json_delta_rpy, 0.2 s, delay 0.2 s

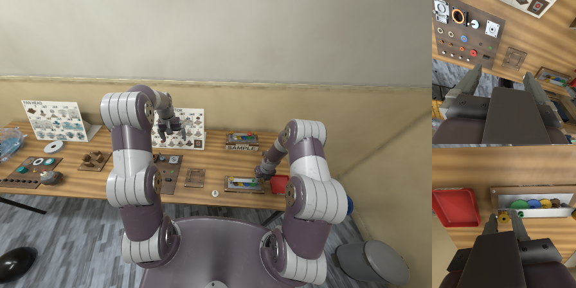R 420 -215 93, 1 0 -100, -19 98 0, 33. L 503 268 306, 0 0 -100, 18 -98 0, 94. Base. Camera 20 7 861, 64 6 -77, 9 -100 0

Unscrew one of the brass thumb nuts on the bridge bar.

{"right": {"position": {"x": -0.3, "y": -0.2, "z": 0.3}, "rotation": {"roll": 0.0, "pitch": 0.1, "yaw": 18.3}, "grip": 0.00}}
